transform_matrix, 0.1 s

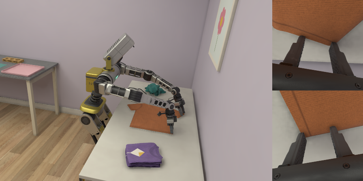R 609 -187 800, 24 0 -97, 1 100 0, 45. L 692 99 801, 44 -16 -88, 35 94 0, 46. Base. Camera 514 -1608 1735, -13 90 -41, 98 18 8
right matrix: -0.970 0.007 0.244 0.609 0.007 1.000 -0.001 -0.187 -0.244 0.001 -0.970 0.800; gripper: 0.045
left matrix: -0.827 0.350 0.439 0.692 0.309 0.937 -0.164 0.099 -0.469 0.000 -0.883 0.801; gripper: 0.046
base: 0.000 0.000 0.000

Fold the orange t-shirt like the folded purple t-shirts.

right matrix: -0.970 0.007 0.244 0.609 0.007 1.000 0.000 -0.185 -0.244 0.001 -0.970 0.795
left matrix: -0.827 0.350 0.439 0.692 0.309 0.937 -0.164 0.099 -0.469 0.000 -0.883 0.796
